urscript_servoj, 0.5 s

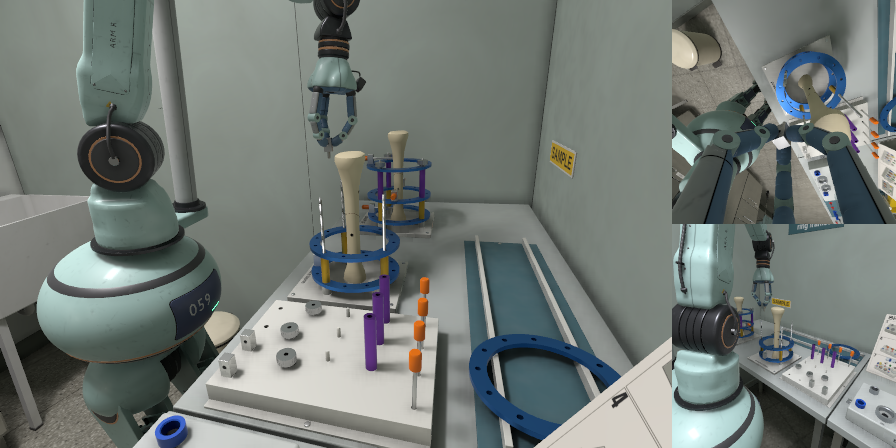R joints -31 3 109 -6 71 86, 327 176 268, -9 -11 -99, 60 -80 4, 12, tips 0 -16 146, 10 5 145, -13 7 146. Torso joints 313. Base. Camera 560 -535 349, -29 90 -33, 96 29 -6
servoj([-0.5445, 0.0597, 1.9041, -0.1017, 1.2396, 1.5090])
rq_move(233)
set_thumb([0.000, -0.016, 0.146])
set_index([0.010, 0.005, 0.145])
set_middle([-0.013, 0.007, 0.146])
set_torso([0.313])
set_base([0.000, 0.000, 0.0000])

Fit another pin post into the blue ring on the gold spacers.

servoj([-0.5948, 0.2943, 1.7915, -0.1047, 1.1206, 1.5226])
rq_move(255)
set_thumb([0.000, -0.005, 0.141])
set_index([0.004, 0.001, 0.142])
set_middle([-0.004, -0.004, 0.140])
